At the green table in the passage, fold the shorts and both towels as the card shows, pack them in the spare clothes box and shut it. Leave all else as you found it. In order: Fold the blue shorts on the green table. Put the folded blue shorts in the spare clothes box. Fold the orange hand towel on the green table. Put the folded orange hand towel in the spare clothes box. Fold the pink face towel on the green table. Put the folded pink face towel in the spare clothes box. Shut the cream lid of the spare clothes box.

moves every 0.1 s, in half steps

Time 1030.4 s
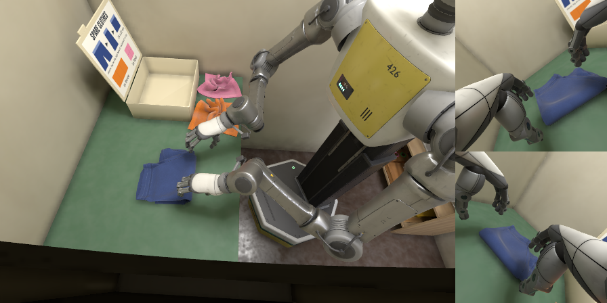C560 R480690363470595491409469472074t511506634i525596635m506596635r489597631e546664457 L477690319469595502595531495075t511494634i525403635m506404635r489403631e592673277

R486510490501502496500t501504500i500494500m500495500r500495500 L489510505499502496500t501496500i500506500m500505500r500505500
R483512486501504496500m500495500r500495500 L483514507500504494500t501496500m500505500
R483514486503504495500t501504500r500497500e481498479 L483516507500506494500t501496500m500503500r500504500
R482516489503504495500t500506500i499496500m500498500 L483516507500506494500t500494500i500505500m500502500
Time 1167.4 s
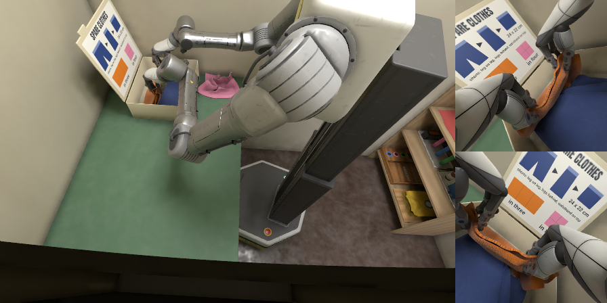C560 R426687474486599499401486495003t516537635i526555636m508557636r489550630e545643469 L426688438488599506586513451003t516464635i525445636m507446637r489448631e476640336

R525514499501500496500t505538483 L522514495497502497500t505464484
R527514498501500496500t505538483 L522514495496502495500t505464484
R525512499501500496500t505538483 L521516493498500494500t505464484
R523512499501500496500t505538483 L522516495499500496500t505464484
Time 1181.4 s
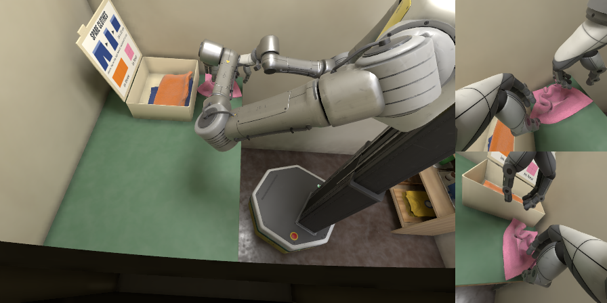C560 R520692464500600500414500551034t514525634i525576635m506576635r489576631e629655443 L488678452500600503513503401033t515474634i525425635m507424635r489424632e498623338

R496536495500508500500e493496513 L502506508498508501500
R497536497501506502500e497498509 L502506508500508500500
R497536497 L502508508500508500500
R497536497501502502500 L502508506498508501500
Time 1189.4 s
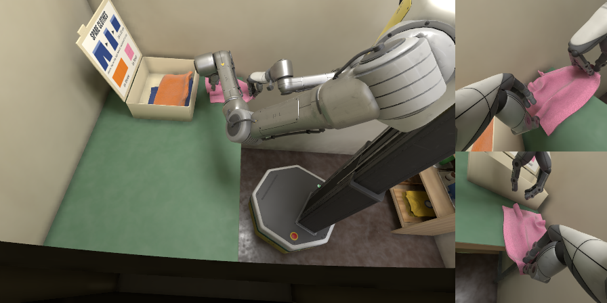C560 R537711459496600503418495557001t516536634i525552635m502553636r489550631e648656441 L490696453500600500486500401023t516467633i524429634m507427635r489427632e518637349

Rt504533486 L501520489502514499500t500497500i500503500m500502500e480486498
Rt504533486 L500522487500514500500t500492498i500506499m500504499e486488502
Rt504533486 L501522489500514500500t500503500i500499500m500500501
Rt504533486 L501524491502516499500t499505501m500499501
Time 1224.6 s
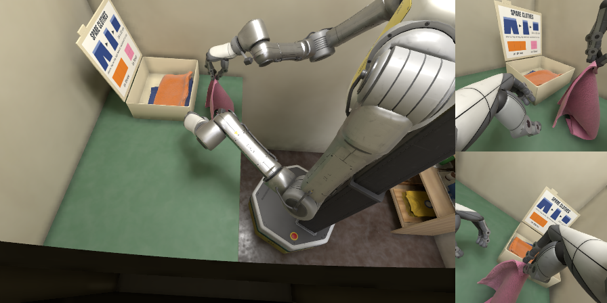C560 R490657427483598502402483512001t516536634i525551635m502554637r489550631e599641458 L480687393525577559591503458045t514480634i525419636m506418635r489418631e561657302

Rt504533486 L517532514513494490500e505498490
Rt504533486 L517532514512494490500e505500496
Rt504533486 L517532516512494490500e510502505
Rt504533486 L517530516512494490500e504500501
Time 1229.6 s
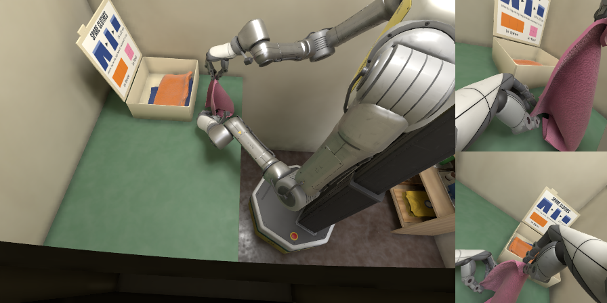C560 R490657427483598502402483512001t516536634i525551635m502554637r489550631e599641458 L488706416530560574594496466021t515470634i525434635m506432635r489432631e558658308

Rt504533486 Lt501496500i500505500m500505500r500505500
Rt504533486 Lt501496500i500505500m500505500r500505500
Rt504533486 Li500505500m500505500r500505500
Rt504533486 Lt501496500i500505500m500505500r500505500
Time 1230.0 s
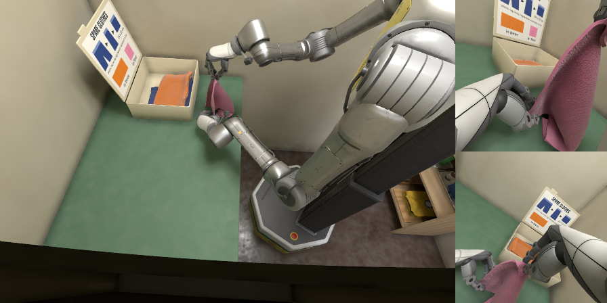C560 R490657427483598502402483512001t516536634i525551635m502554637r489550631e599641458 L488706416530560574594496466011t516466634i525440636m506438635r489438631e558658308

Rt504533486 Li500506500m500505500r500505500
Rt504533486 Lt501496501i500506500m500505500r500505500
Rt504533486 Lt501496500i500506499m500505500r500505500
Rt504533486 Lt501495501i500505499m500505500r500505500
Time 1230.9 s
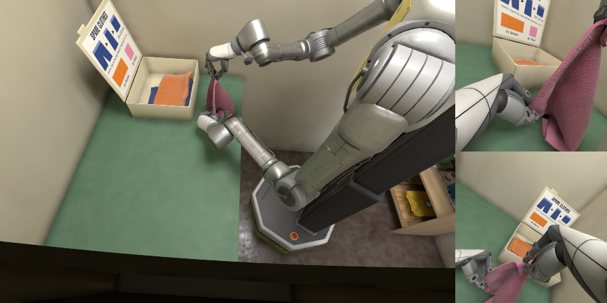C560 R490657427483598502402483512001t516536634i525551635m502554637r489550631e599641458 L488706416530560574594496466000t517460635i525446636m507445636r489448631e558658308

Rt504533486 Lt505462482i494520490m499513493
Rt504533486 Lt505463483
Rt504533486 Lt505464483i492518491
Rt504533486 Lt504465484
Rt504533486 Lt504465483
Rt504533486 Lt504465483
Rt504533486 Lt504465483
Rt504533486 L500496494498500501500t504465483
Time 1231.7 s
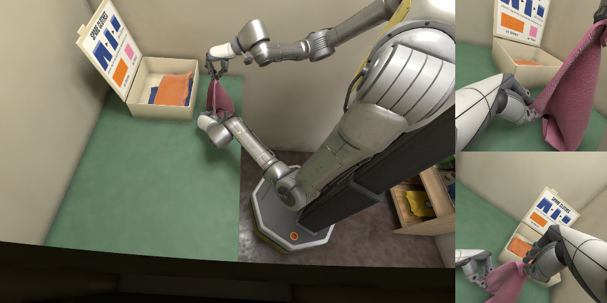C560 R490657427483598502402483512001t516536634i525551635m502554637r489550631e599641458 L488706416530560574594496466000t517458635i526447635m507446636r489448631e558658308

Rt504533486 L499490484496500501500t504465483
Rt504533486 L497486476495500504500t504465483
Rt504533486 L497484476493500504500t504465483
Rt504533486 L495484476493502504500t504465483
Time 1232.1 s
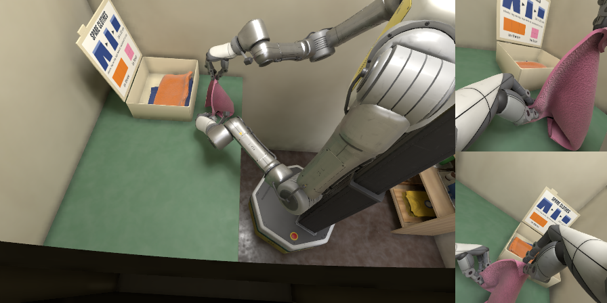C560 R490657427483598502402483512001t516536634i525551635m502554637r489550631e599641458 L487703411528564571594497466000t517458635i526447635m507446636r489448631e559657305

Rt504533486 L494484475493502504500t504465483
Rt504533486 L492482475493500504500t504465483
Rt504533486 L492480475492500502500t504465483
Rt504533486 L492478475492500502500t504465483
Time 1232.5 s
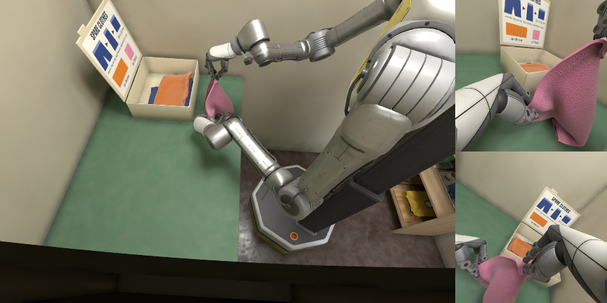C560 R490657427483598502402483512001t516536634i525551635m502554637r489550631e599641458 L485700405527569567594497466000t517458635i526447635m507446636r489448631e558657302

Rt504533486 L491476478493500504500t504465483
Rt504533486 L489476478492502507500t504465483
Rt504533486 L489476478488506508500t504465483
Rt504533486 L487472479487506510500t504465483
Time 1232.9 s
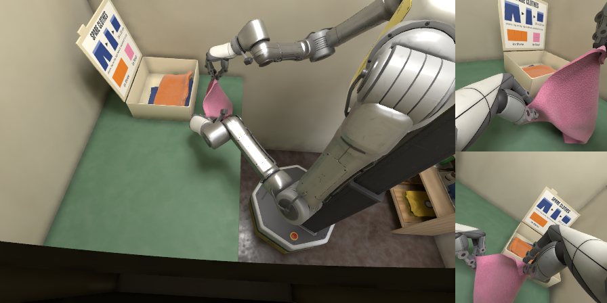C560 R490657427483598502402483512001t516536634i525551635m502554637r489550631e599641458 L482695400524575561593499464000t517458635i526447635m507446636r489448631e556656298

Rt504533486 L483470480487506510500t504465483
Rt504533486 L481470481487508510500t504465483
Rt504533486 L482468483487508510500t504465483
Rt504533486 L482468483487508510500t504465483
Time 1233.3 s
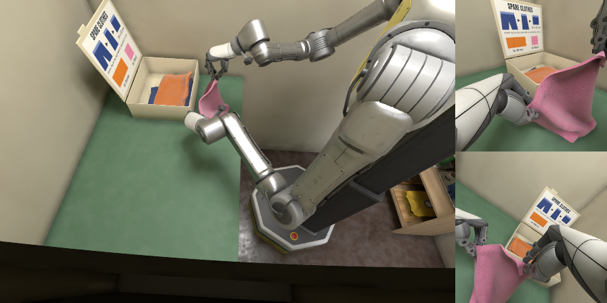C560 R490657427483598502402483512001t516536634i525551635m502554637r489550631e599641458 L478690396522582553591502460000t517458635i526447635m507446636r489448631e550654294

Rt504533486 L482466483485508513500t504465483
Rt504533486 L481466487485508513500t504465483
Rt504533486 L482466489487508512500t504465483
Rt504533486 L483466493487508510500t504465483
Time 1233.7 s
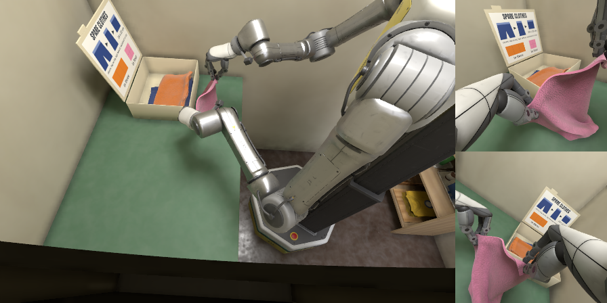C560 R490657427483598502402483512001t516536634i525551635m502554637r489550631e599641458 L473682392516590541588506453000t517458635i526447635m507446636r489448631e543651291

Rt504533486 L486466494487508512500t504465483
Rt504533486 L486468496487508512500t504465483
Rt504533486 L489466497487508512500t504465483
Rt504533486 L489466497487508512500t504465483
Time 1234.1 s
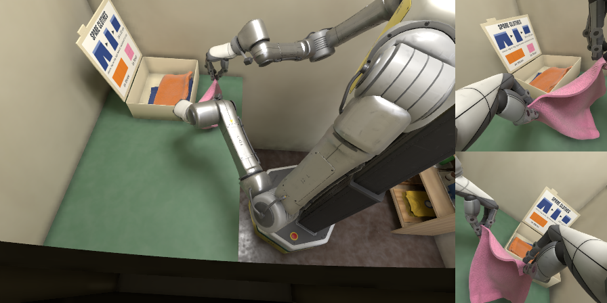C560 R490657427483598502402483512001t516536634i525551635m502554637r489550631e599641458 L469676391510594533585509448000t517458635i526447635m507446636r489448631e536648291

Rt504533486 L489468497490508514500t504465483
Rt504533486 L489468499490510514500t504465483
Rt504533486 L491470499489508512500t504466483
Rt504533486 L494470500489508512500t504466483
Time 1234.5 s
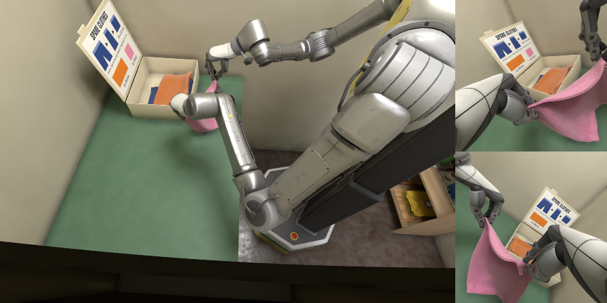C560 R490657427483598502402483512001t516536634i525551635m502554637r489550631e599641458 L466670390503597524580512442000t517458635i526447635m507446636r489448631e530645290

Rt504533486 L494468500489508512500t504466483
Rt504533486 L494470500491508511500t504466483
Rt504533486 L494470502491508511500t504466483
Rt504533486 L494470502490506509500t504466483
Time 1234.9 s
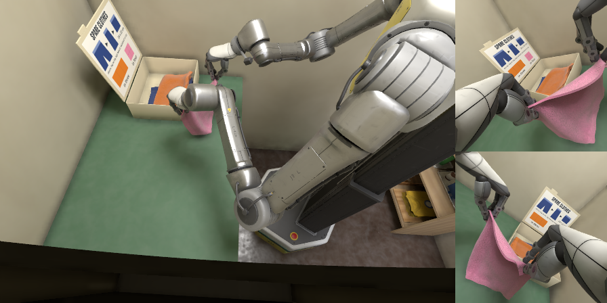C560 R490657427483598502402483512001t516536634i525551635m502554637r489550631e599641458 L463663390495599516575514436000t517457635i526447635m507446636r489448631e525642290

Rt504533486 L496470501492506509500t504466483
Rt504533486 L496472501492508509500t504466483
Rt504533486 L498474501494508508500t504466483
Rt504533486 L500480500496506508500t504466484
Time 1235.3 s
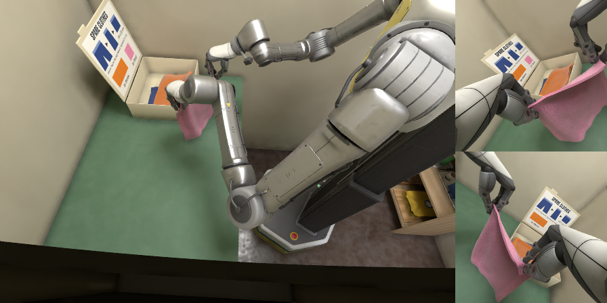C560 R490657427483598502402483512001t516536634i525551635m502554637r489550631e599641458 L462658389489599511571516431000t517457635i526447635m507446636r489448631e520639290

Rt504533486 L502490499t504466484
Rt504533486 Lt504466483
Rt504533486 Lt504466483
Rt504533486 Lt504466483
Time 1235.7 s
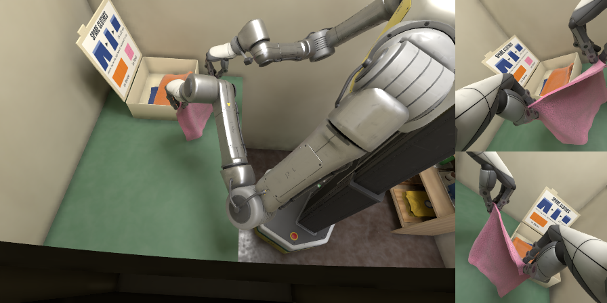C560 R490657427483598502402483512001t516536634i525551635m502554637r489550631e599641458 L462657389489599511570516430000t517457635i526446635m507446636r489448631e520638290

Rt504533486 Lt504466483
Rt504533486 Lt504466483
Rt504533486 Lt504466483
Rt504533486 Lt504466483
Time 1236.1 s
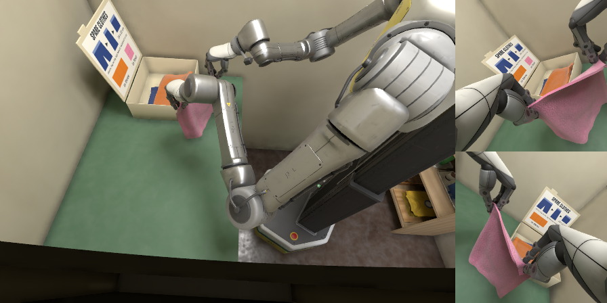C560 R490657427483598502402483512001t516536634i525551635m502554637r489550631e599641458 L462657389489599511570516430000t517457635i526446635m507446636r489448631e520638290

Rt504533486 Lt504466483
Rt504533486 Lt504466483
Rt504533486 Lt504466483
Rt504533486 Lt504466483
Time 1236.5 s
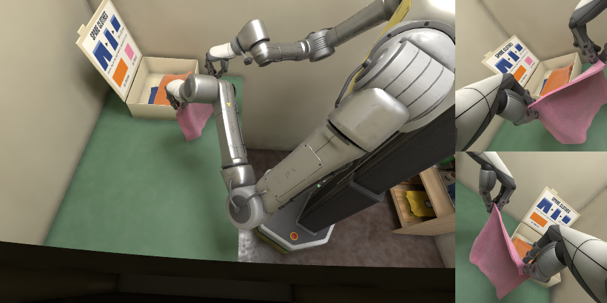C560 R490657427483598502402483512001t516536634i525551635m502554637r489550631e599641458 L462657389489599511570516430000t517457635i526446635m507446636r489448631e520638290

Rt504533486 Lt504466483
Rt504533486 Lt504466483
Rt504533486 Lt504466483
Rt504533486 Lt504466483
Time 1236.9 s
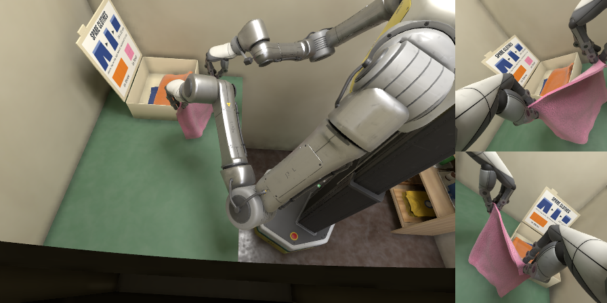C560 R490657427483598502402483512001t516536634i525551635m502554637r489550631e599641458 L462657389489599511570516430000t517457635i526446635m507446636r489448631e520638290

Rt504533486 Lt504466483
Rt504533486 Lt504466483
Rt504533486 Lt504466483
Rt504533486 Lt504466483
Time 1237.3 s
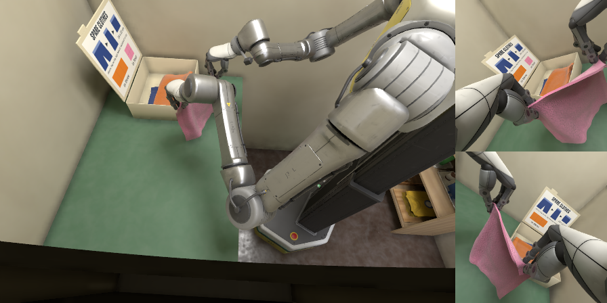C560 R490657427483598502402483512001t516536634i525551635m502554637r489550631e599641458 L462657389489599511570516430000t517457635i526446635m507446636r489448631e520638290

Rt504533486 Lt504466483
Rt504533486 Lt504466483
Rt504533486 Lt504466483
Rt504533486 Lt504466483
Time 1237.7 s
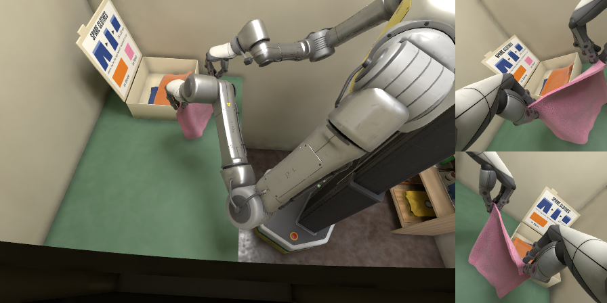C560 R490657427483598502402483512001t516536634i525551635m502554637r489550631e599641458 L462657389489599511570516430000t517457635i526446635m507446636r489448631e520638290

Rt504533486 Lt504466483
Rt504533486 Lt504466483
Rt504533486 Lt504466483
Rt504533486 Lt504466483
Rt504533486 Lt504466483
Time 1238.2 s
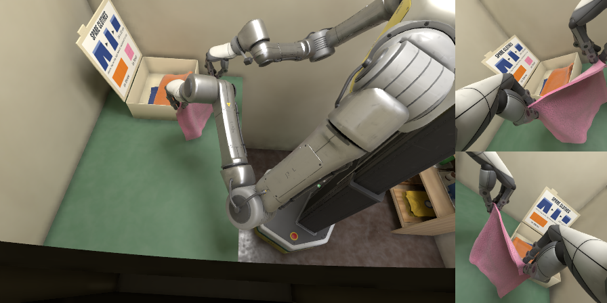C560 R490657427483598502402483512001t516536634i525551635m502554637r489550631e599641458 L462657389489599511570516430000t517457635i526446635m507446636r489448631e520638290

Rt504533486 Lt504466483
Rt504533486 Lt504466483
Rt504533486 Lt504466483
Rt504533486 Lt504466483
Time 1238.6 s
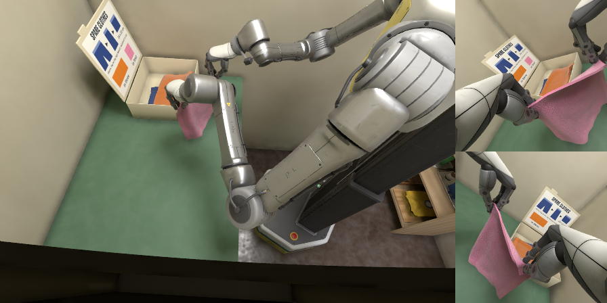C560 R490657427483598502402483512001t516536634i525551635m502554637r489550631e599641458 L462657389489599511570516430000t517457635i526446635m507446636r489448631e520638290

Rt504533486 Lt504466483
Rt504533486 Lt504466483
Rt504533486 Lt504466483
Rt504533486 Lt504466483
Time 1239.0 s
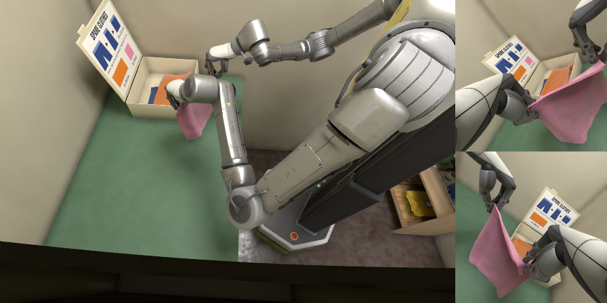C560 R490657427483598502402483512001t516536634i525551635m502554637r489550631e599641458 L462657389489599511570516430000t517457635i526446635m507446636r489448631e520638290

Rt504533486 Lt504466483
Rt504533486 Lt504466483
Rt504533486 Lt504466483
R503494501t504533486 L503492501t504466483
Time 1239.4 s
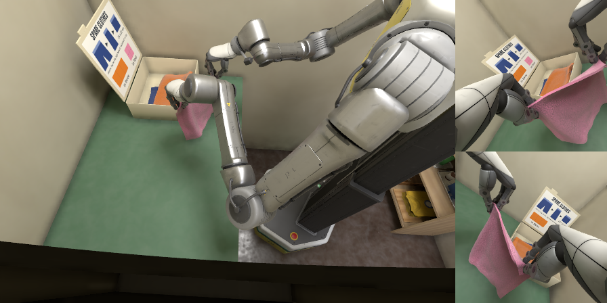C560 R490657427483598502402483512001t516536634i525551635m502554637r489550631e599641458 L462657389489599511570516430000t517457635i526446635m507446636r489448631e520638290

R503488501t504533486 L501486502t504466483
R503486501501502502500t504533486 L500482500t504466483
R501484502t504533486 L500482500501500502500t504466483
R501484502t504533486 L500480500t504466483
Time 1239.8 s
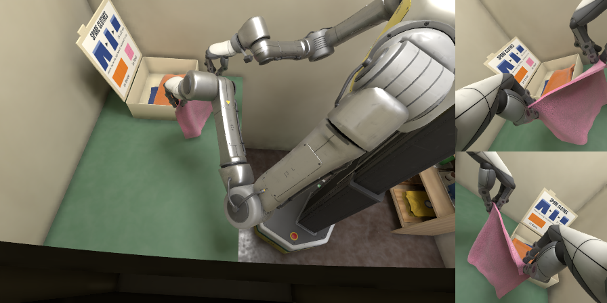C560 R489654428482598502403482513001t516536634i525551635m502554637r489550631e598641458 L461654389488599511570517431000t517457635i526446635m507446636r489448631e518637290

R501482502t504533486 L500478500503500501500t504466483
R503482503500502500500t504533486 L500478500t504466483
R503482503t504533486 L500480500501500502500t504466483
R501484502501502502500t504533486 L500480500501500502500t504466483
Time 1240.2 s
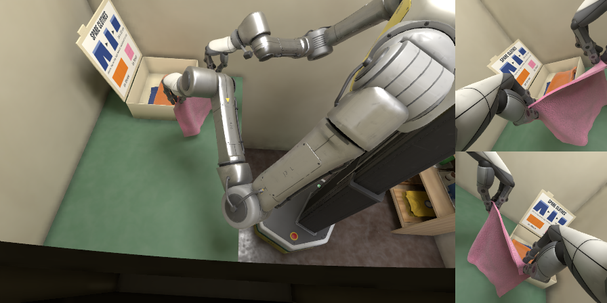C560 R489650428482598502403482514001t516536634i525551635m502554637r489550631e597640458 L460650389487598512570518431000t517457635i526446636m507446636r489448631e517636290

R501484502t504533486 L500480500t504466483
R503486503t504533486 L500482500501500502500t504466483
R503488503t504533486 L500484500t504466483
R503490501t504533486 Lt504466483
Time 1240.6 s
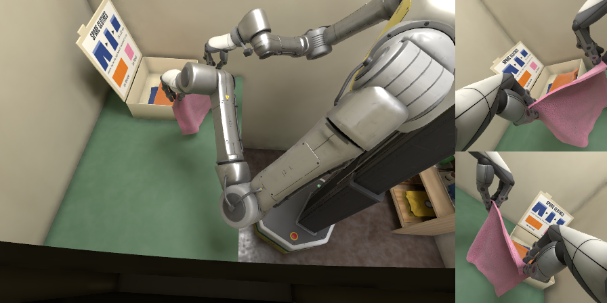C560 R489648428481598503403481514001t516536634i525551635m502554637r489550631e596639458 L460647390486598513570519431000t517457635i526446636m507446636r489448631e515635290

R503494501t504533486 L503494501t504466483
Rt504533486 Lt504466483
Rt504533486 Lt504466483
Rt504533486 Lt504466483
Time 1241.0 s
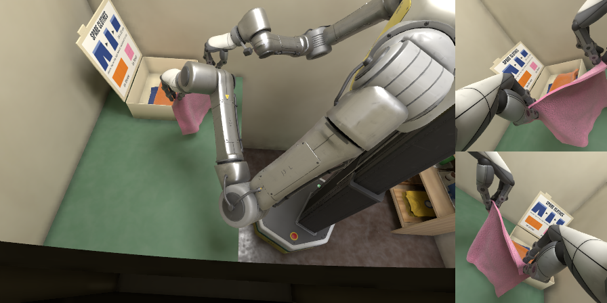C560 R489648428481598503403481514001t516536634i525551635m502554637r489550631e595639458 L460647390486598513570519431000t517457635i526446636m507446636r489448631e515635290

Rt504533486 Lt504466483
Rt504533486 L502498499t504466483
Rt504533486 Lt504466483
Rt504533486 Lt504466483
Rt504533486 Lt504466483e513516515
Rt504533486 Lt504466483e529534533
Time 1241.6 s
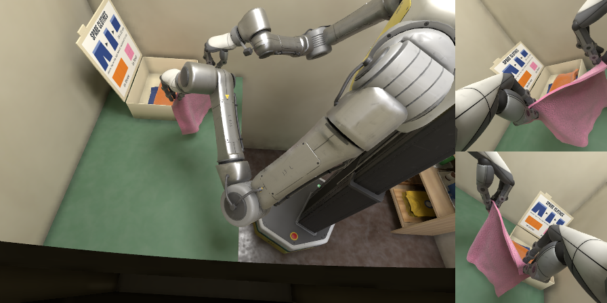C560 R489648428482598503403481514001t516536634i525551635m502554637r489550631e595639458 L460647390486598513570519431000t517457635i526446636m507446636r489448631e516637291

Rt504533486 Lt504466483e536540543
Rt504533486 Lt504466483e531532539
Rt504533486 Lt504466483
Rt504533486 Lt504466483
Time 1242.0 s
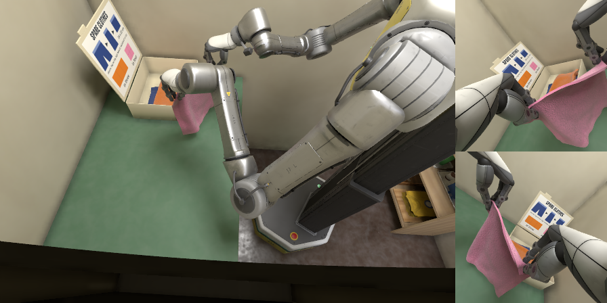C560 R489648428481598503403481514001t516536634i525551635m502554637r489550631e595639458 L460647390486598513570519431000t517457635i526446636m507446636r489448631e522643298

Rt504533486 Lt504466483
Rt504533486 Lt504466483
Rt504533486 Lt504466483
Rt504533486 Lt504466483
Rt504533486 Lt504466483
